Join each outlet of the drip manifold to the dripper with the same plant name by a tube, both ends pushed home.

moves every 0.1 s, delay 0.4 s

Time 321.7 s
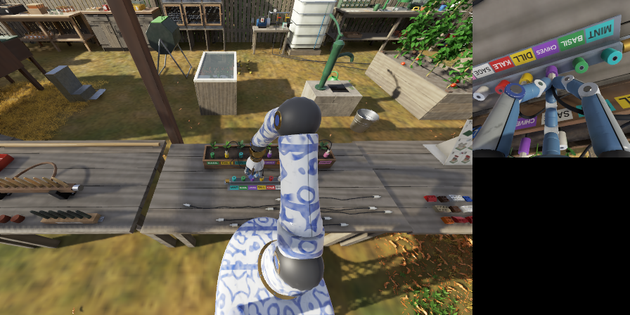C551 R525684367500600501433499574003t500492647i509505646m492505647e535555320 E500551

hold
R500508499t500505498i492496497m507496497
R500505499t500499499i497499499m502499499
R500503499t500494500i503502500m496502500
R500499499t500492500i505503500m494503500
R500491499t500492500i505504500m494504500
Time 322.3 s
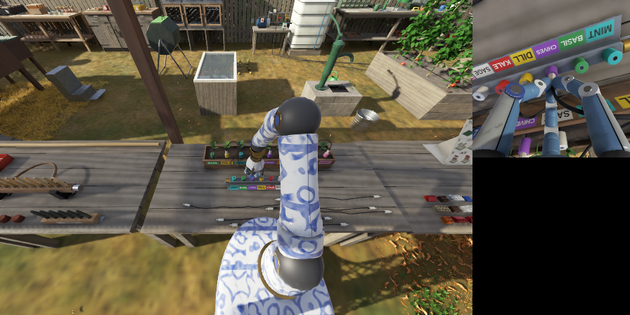C551 R525684367500600501433499574003t500492646i509505646m492505646e535555321 E500551

R500481499
R501471499501499500500t500499500i502501500m498501500
R502466499
R509469496497507502500m501500500
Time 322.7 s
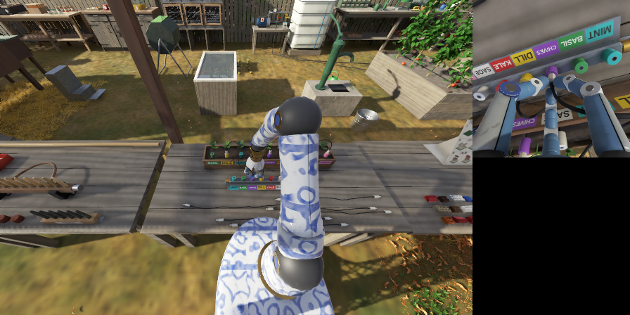C551 R525684366500600500433500574012t500486646i512507646m488507646e535555320 E500551

R517475493492516503500i499500500
R522483492490521504500
R522489492490523504500
R522492491489523504500
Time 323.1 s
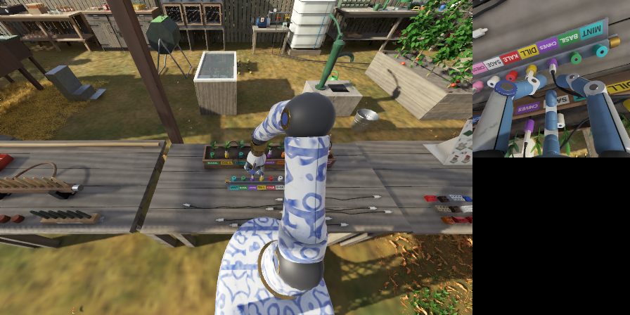C551 R526671366500600501433499574018t500483646i515508646m485508646e536549313 E500551

R523494491489523505500
R524495491489523505500
R524497490489524504500
R524499490488524504500
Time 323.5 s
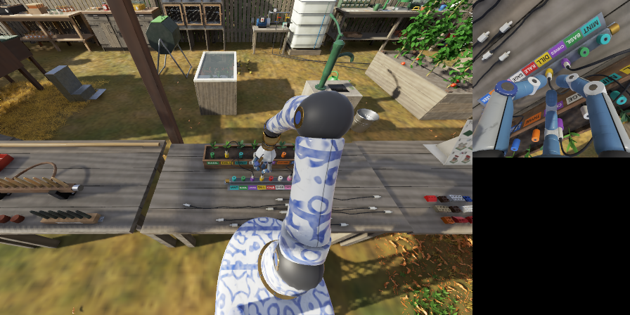C551 R534664362492599488460508591017t500484646i514508646m486509646e541546310 E500551

R524500490488525505500
R525501490488526504500
R525501489487527504500
R525501489487527505500
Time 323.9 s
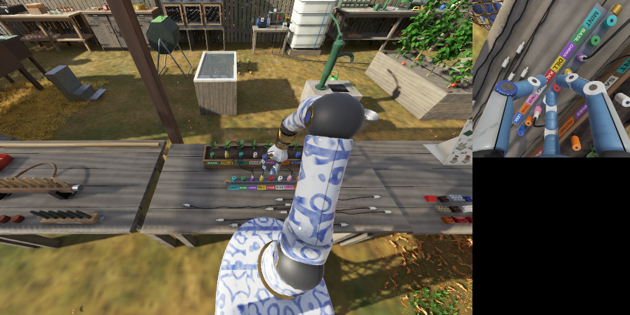C551 R543662358481596478488520597017t500484646i514508646m486508646e547548311 E500551

R526503489487528505500
R526508488486529504500
R526513488485530504500
R527520488485531505500
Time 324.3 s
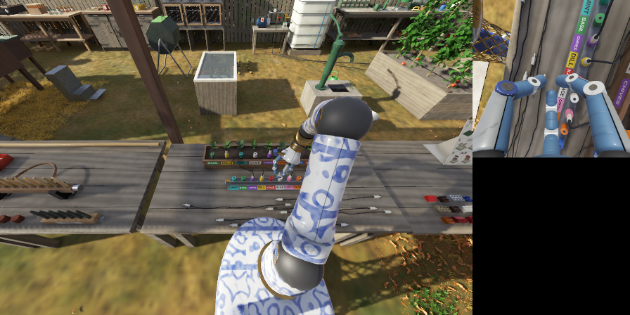C551 R554662353463588471528540587017t500484646i514508646m486508646e555551314 E500551

R528525487485532505500
R525531486485531504500
R520535487487528503500
R508534491492517502500
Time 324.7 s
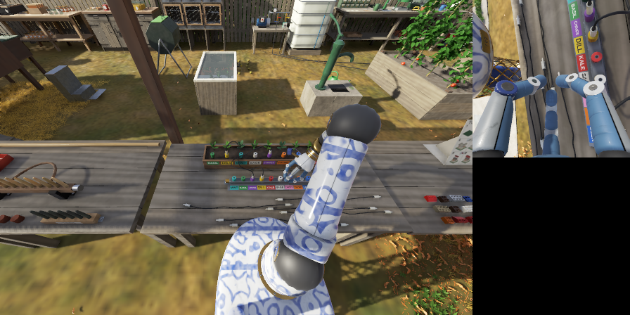C551 R563665348447580473554557562017t500484646i514508646m486508646e565557317 E500551

R497527496
R495515499500501499500
R498505500
hold
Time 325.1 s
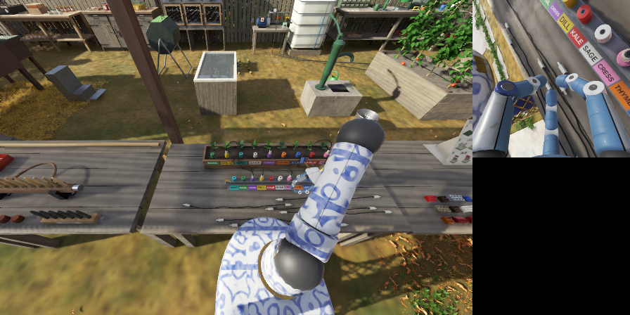C551 R573677343432571484569570519017t500484646i514508646m486508646e577569320 E500551

hold
hold
hold
R494506498500503500500
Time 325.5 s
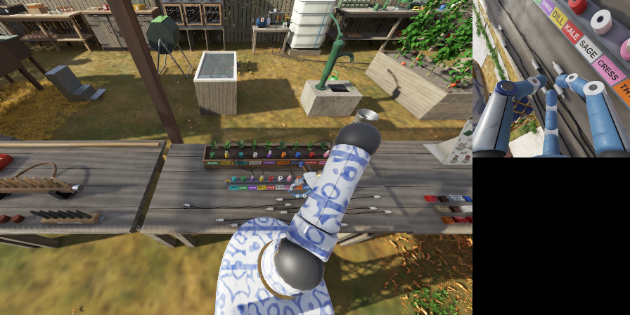C551 R573685342431571487570571513017t500484646i514508646m486508646e579574322 E500551

R487515495500506500500
R481522493500508500500
R479525492500510500500
R481525493500508500500
R486523495500505500500
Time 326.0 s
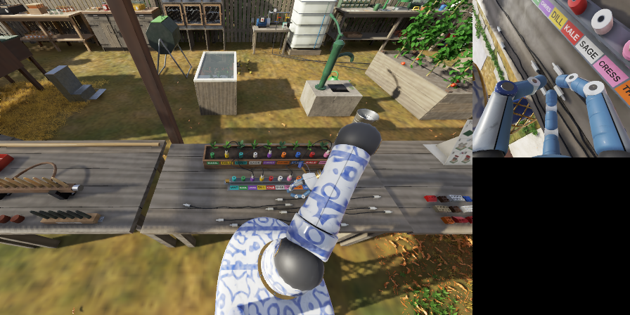C551 R571687342430571489570571511017t500484646i514508646m486509646e579574322 E500551

R492519498
R497515500
R499511500
R501508500m499505501
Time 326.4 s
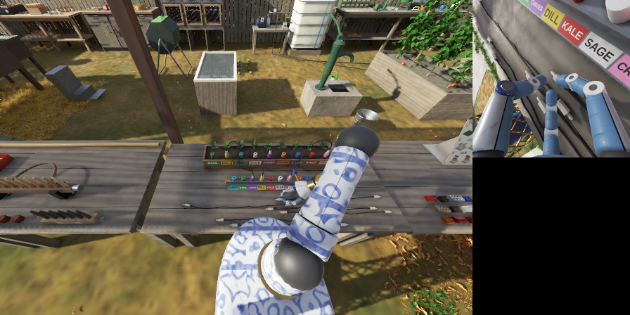C551 R562698339429570497570571503017t500484646i514508646m486509646e581577323 E500551

R501506500501500500500m498510503
Ri501502501m498513503
R500504500501500500500i501504501m497516504
Ri501504502m497517505
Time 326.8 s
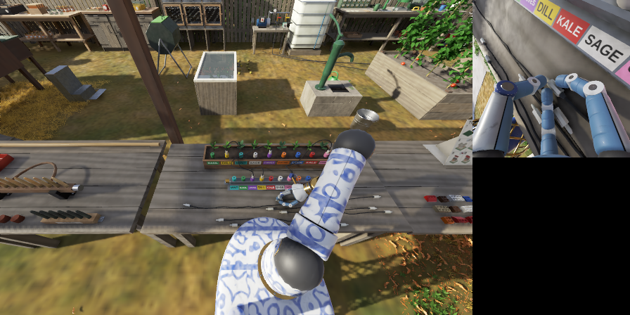C551 R561702339429571497570571501014t500484646i514508646m487500644e583581325 E500551

R500503500i501505502m496519505
R500502500m496521505
R501502500i502505502m496521504
R501502500i502505502m495522504
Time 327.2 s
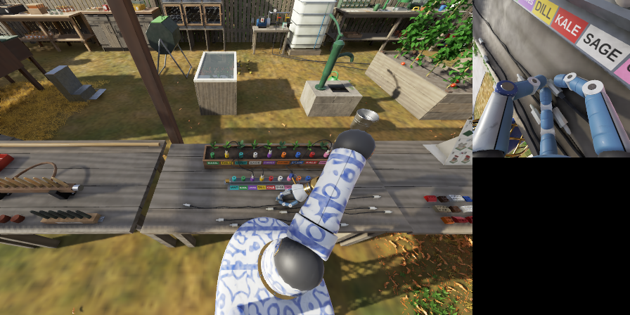C551 R561703339430571498571570501014t500484646i514505645m487498644e583582325 E500551

Rm495522504
Rm494521504
Rm495521504
Rt500488500i492495499m508503499
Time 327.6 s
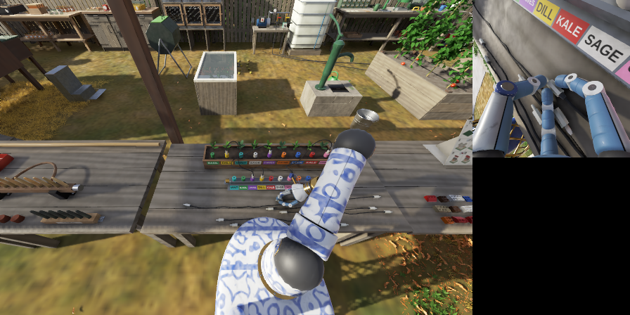C551 R561702339430571498571570501015t500484646i513508646m486501645e583581324 E500551

Rt500471501i481488487m522493486
Rt500470501
Rt500475500i484492488m518498489
Ri485496491m517502492
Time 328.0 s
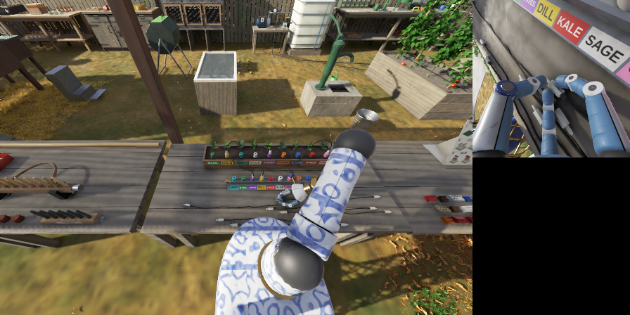C551 R561702339430571498571570501016t500483646i513509646m485503646e583581324 E500551

Ri486497492
Rm517502492
Ri486495492
hold
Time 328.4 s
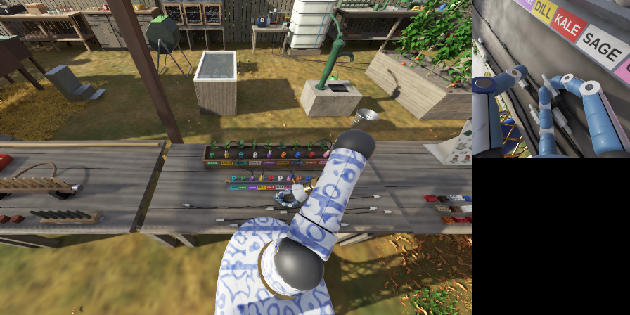C551 R561703339429571498571571502032t500451647i510503644m488495642e583582324 E500551

hold
hold
hold
hold
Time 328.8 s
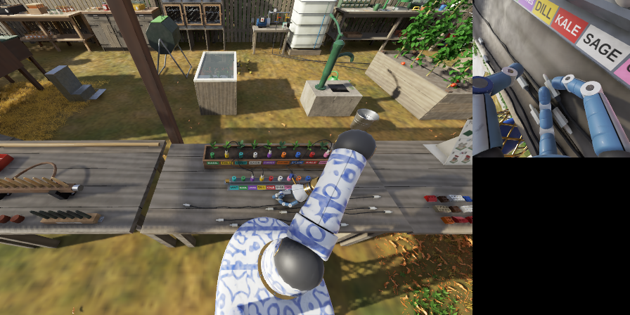C551 R561703339429571498571571502034t500448647i510504644m489495642e583582324 E500551

hold
Ri493497499m512505498
Ri481490484m522499485
hold
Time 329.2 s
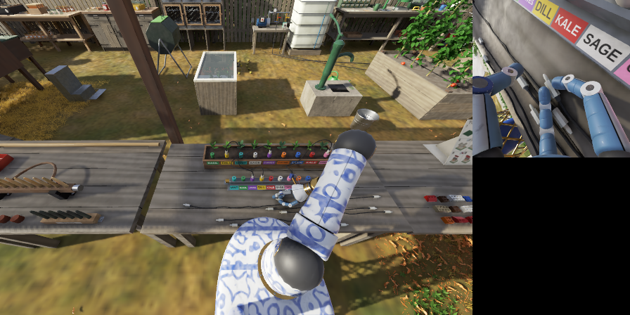C551 R561703339429571498571571502034t500448647i510504644m489495642e583582324 E500551

Ri479490483m521499485
Ri482492487m520504489
Ri484492489m518507492
Ri490492491m509504496
Rm504504499
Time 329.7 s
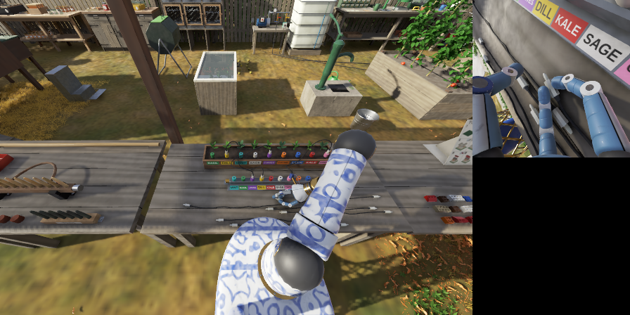C551 R561703339429571498571571502034t500448647i509503642m489492640e583582324 E500551

hold
hold
Rt500503499
Rt500506498
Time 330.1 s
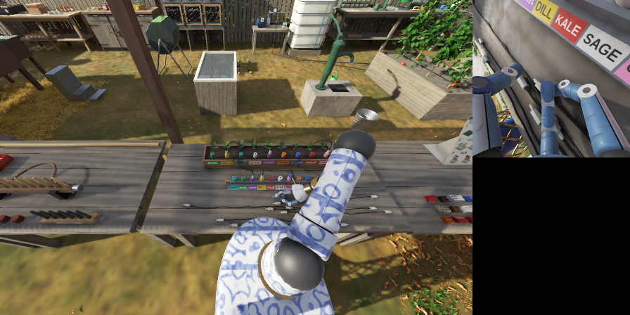C551 R561703339429571498571571502029t500448647i499502638m508490628e583582324 E500551

Rt500507497
hold
Rt500503498
hold
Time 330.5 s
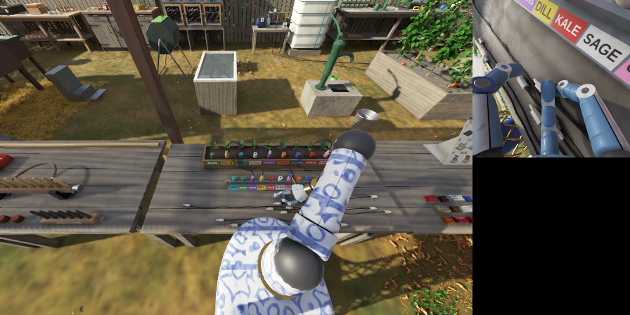C551 R561703339429571498571571502029t500448647i498501637m510490625e583582324 E500551

hold
hold
Rt500499500
hold
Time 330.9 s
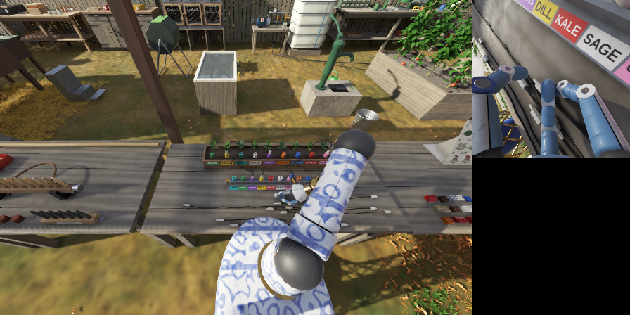C551 R561703339429571498571571502025t500455644i498500637m510490625e583582324 E500551

Rt500496501i496496495m497507506
Rt500479503i519509510m473520521
Rt500485503
Rt500489502
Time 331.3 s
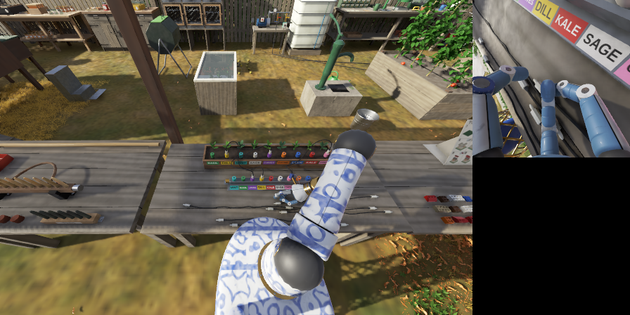C551 R561703339429571498571571502024t500456643i498500637m510490625e583582324 E500551

Rt500497500
Rt500497500
Rt500491500i500501501m499503502
Rt500508501i481490491m518492492
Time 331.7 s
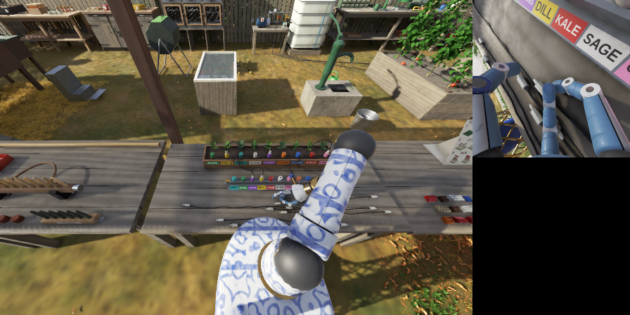C551 R561703339429571498571571502035t500441646i509506644m495500640e583582324 E500551

Rt500532498i463480473m537481474
Rt500553488i454474449m546476450
Rt500548484i458479450m542479450
Rt500534482i453484450m546485451
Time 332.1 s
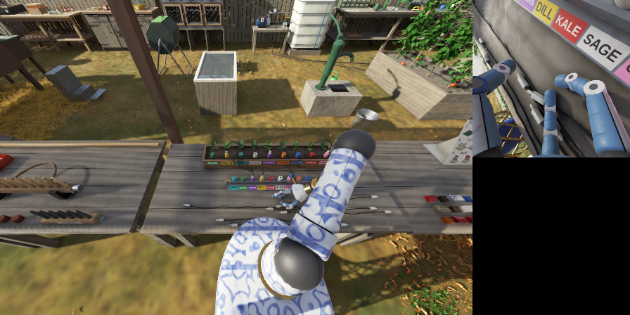C551 R561703339429571498571571502047t500436647i514507645m486506645e583581324 E500551

Rt500493505i512523509m487523509
Rt500497505i513523507
Rt500503504i514523505m486523506
Rt500506502i510511503
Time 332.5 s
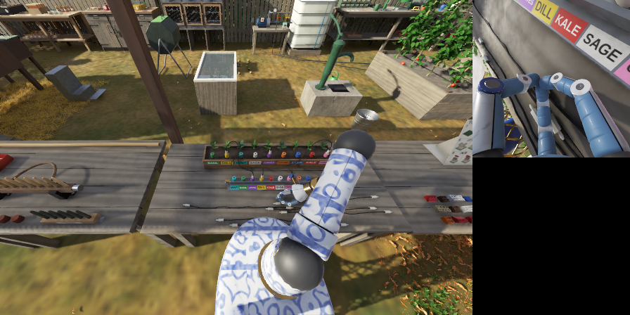C551 R561703339429571498571571502019t500476641i505487638m496487637e583582324 E500551

Rm492508503
Rm494507503
Ri503505502m494508503
Rt500501500m495508503
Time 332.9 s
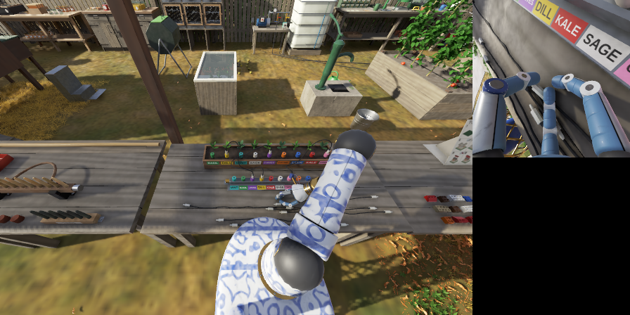C551 R561703339429571498571571502016t500473645i511503645m490502644e583582324 E500551

Ri504505503m495509503
Ri504506503
Rm495509503
Ri505507503m494510503
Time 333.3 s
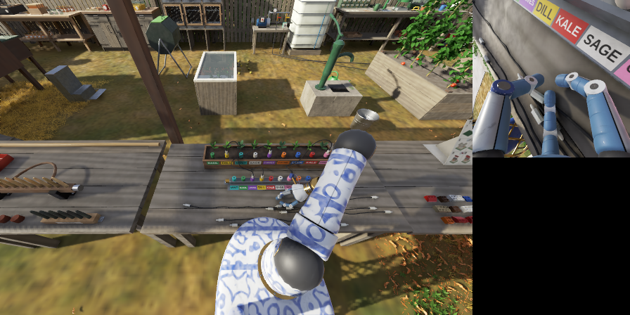C551 R561703339429571498571571502020t500480647i515507645m484506645e583581324 E500551

hold
Rm494510503
Ri506507503m494511503
Ri506508503
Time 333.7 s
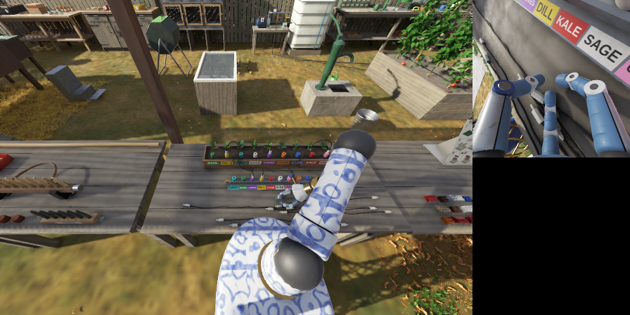C551 R561703339429571498571571502020t500480647i515508646m484507646e583581324 E500551

Rm493512504
R501502500i507508503
R501499500i507509503
R501495500m493512503
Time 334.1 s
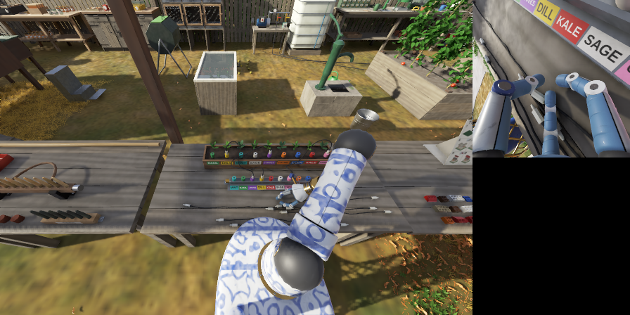C551 R561702339429571498571571502020t500480647i515508646m484508646e583581324 E500551

R500488500m494511503
R503483501500499500500
R509482502500496500500i498496499m501497499
R516480505500493500500i496494498m504491498
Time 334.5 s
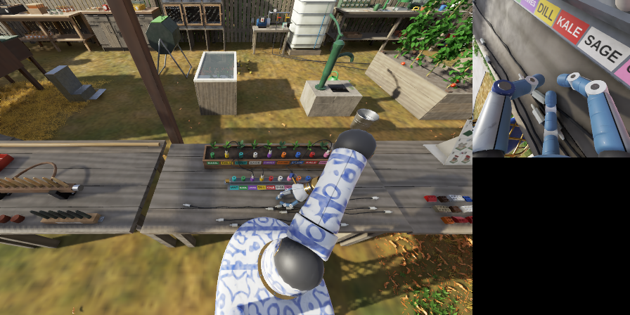C551 R561702339429571498571571502023t500480647i517510647m483510647e583581324 E500551

R522476507500491500500i495494498m505491497
R522476507500491500500m504494498
R517481506500493500500
R510488504499495500500
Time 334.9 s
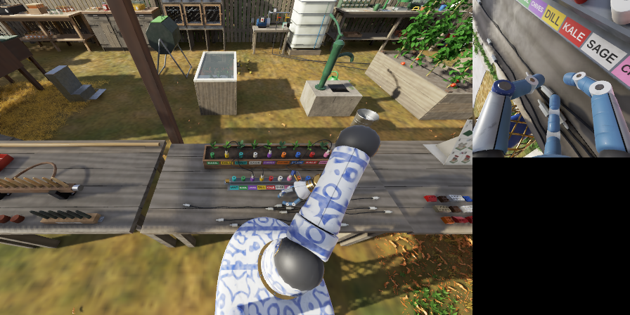C551 R563696339430571496571571504035t500480647i522516649m478519649e581576322 E500551

R505494502i500499500
hold
hold
hold
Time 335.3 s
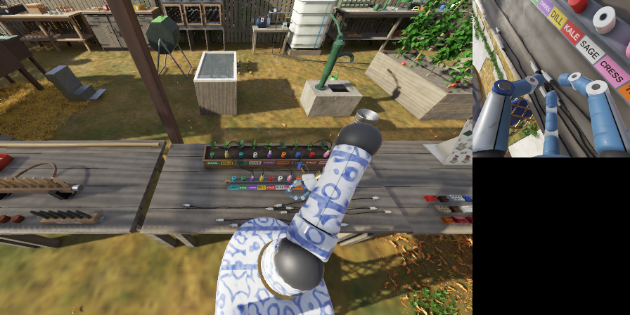C551 R571686342431571488570570512024t500480647i517511647m483510647e580573321 E500551

hold
hold
hold
hold
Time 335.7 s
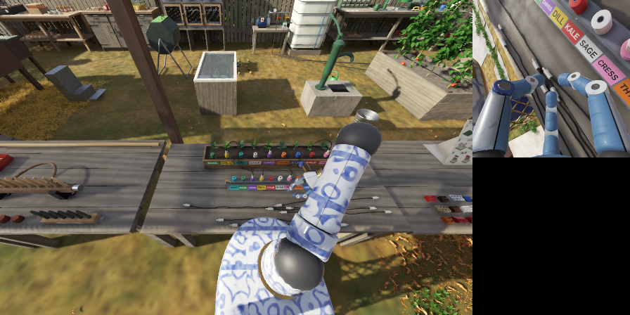C551 R573685342431571486570570513024t500480647i517510647m483510647e579573322 E500551

hold
hold
hold
hold
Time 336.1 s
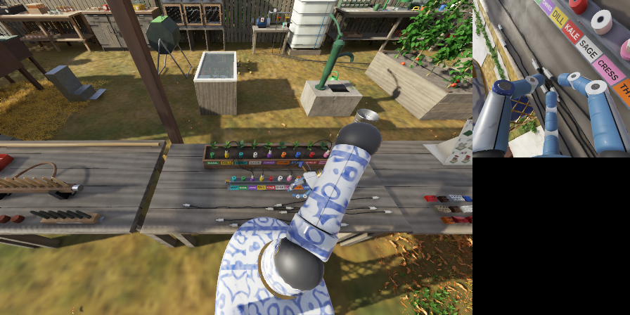C551 R573685342431571486570571513024t500480647i517510647m483510647e580573322 E500551

hold
hold
hold
hold
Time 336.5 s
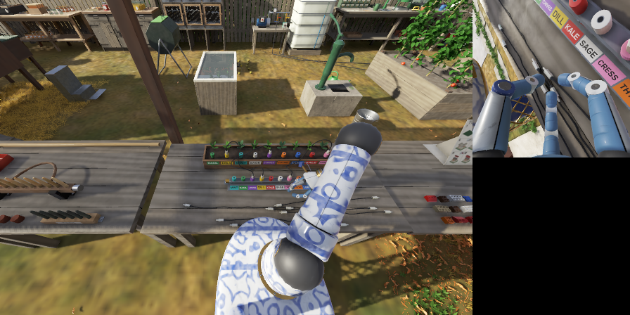C551 R573685342431571486570571513024t500480647i517510647m483510647e580573322 E500551

R491504491500502500500t500503500i497498500m502498500
R482509481501504500500t500504499i494497498m505497498
R475514475501505500500t500513494i483490491m517490491
R473519474500505500500t500503499i496498498m504498498
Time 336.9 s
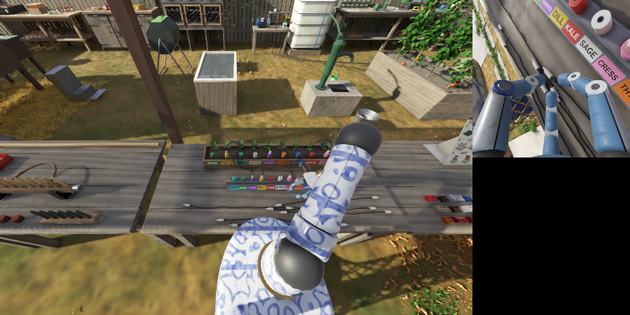C551 R573685342431571486570571513024t500480647i517510647m483510647e580573322 E500551

R477526482499504500500t500509496i489494494m511494494
R484531492t500494503i508505504m493504504
R491528498500500500500i507504504m493504504
R495521500
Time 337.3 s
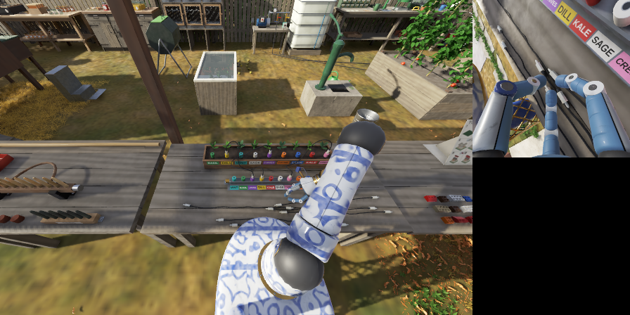C551 R566688336430571490570570511012t500485645i511506645m488507645e580571320 E500551

R498513500
R499509499i502506502
R499506500i500505501m497506503
Ri501506502m496507505
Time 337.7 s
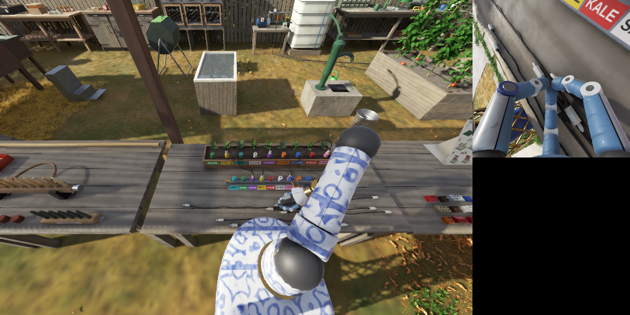C551 R558700331430571492570571507009t500486645i510504644m489506644e582578323 E500551

Rm495509505
Ri501508503m494510506
Rm493511506
R497504500i501509502m492513506
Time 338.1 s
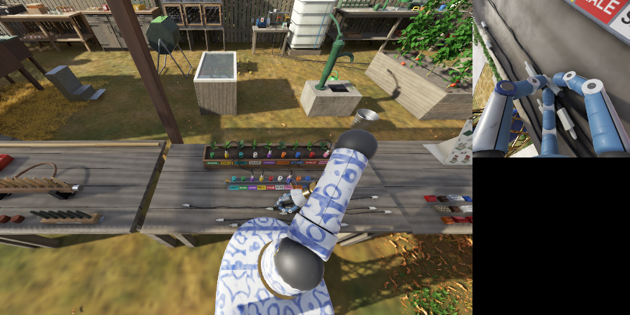C551 R558703331430571492570571508013t500483646i515503645m488501643e583581324 E500551

Ri501510503m492514507
Ri501511502m491515507
Rt500488500i489499498m511499497
Rt500470501i478492486m521492484
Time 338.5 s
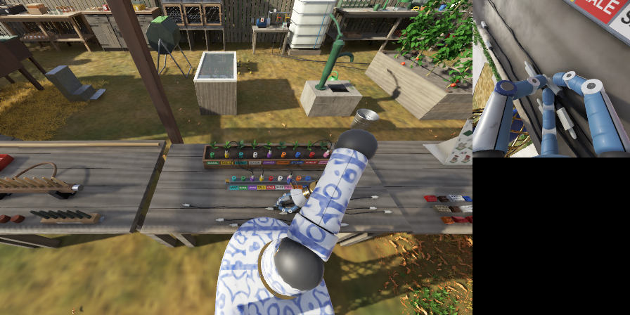C551 R558703331430571492570571508013t500483646i515503646m488501644e583581324 E500551

Rt500469501
Rt500475500i480496488m519496487
Ri481500490m518501489
hold
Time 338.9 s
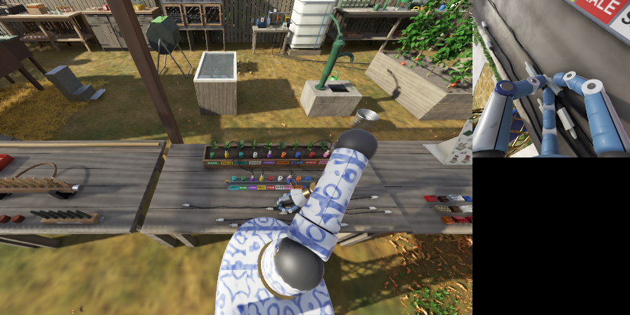C551 R558703331430571492570571508014t500482646i515503646m489502644e583580324 E500551

hold
hold
Ri481499490
hold
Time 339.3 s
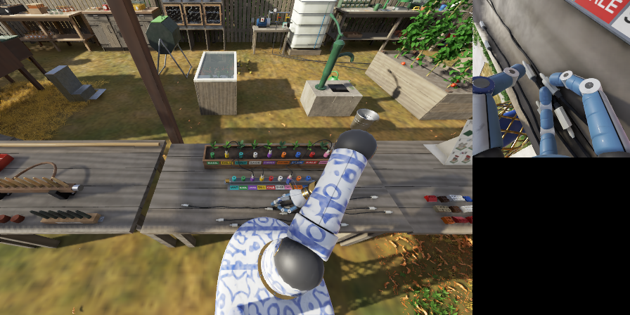C551 R558704331430571492570571508033t500451647i513498643m490496641e583581324 E500551

hold
hold
R500492501500501500500
R499485504500502499500
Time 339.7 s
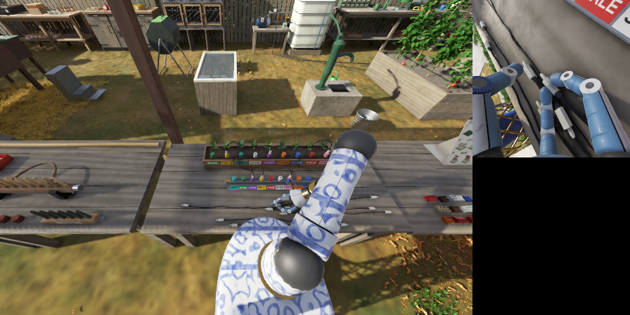C551 R558704331430571492570571508035t500447647i513499643m490496641e583581324 E500551

R495486514500507497500
R492492522500512496500
R493499522500512496500
R495504516500509497500
